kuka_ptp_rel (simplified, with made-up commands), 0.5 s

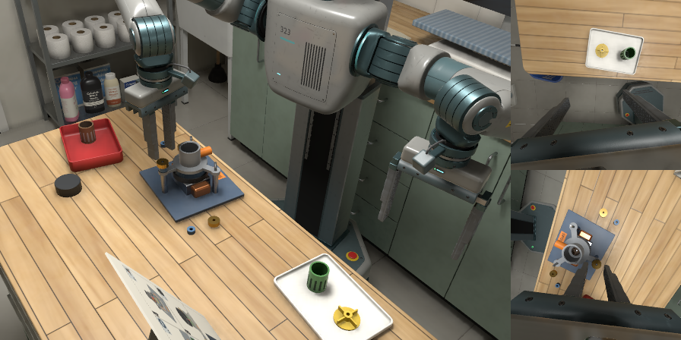R joints 121 14 -115 89 -58 76 152, 609 -29 136, -1 0 -100, 100 3 -1, 38. L joints 111 75 -88 102 100 -110 29, 500 519 167, 0 0 -100, 0 -100 0, 128. Torso joints 619. Camera 1188 658 777, -63 -47 -62, -63 78 5

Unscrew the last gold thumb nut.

R: PTP_REL {A1 -0.51, A2 -0.01, A3 -0.33, A4 0.28, A5 -0.49, A6 -0.63, A7 0.20}
L: PTP_REL {A1 -0.02, A2 0.01, A3 0.00, A4 -0.05, A5 -0.01, A6 0.01, A7 -0.06}
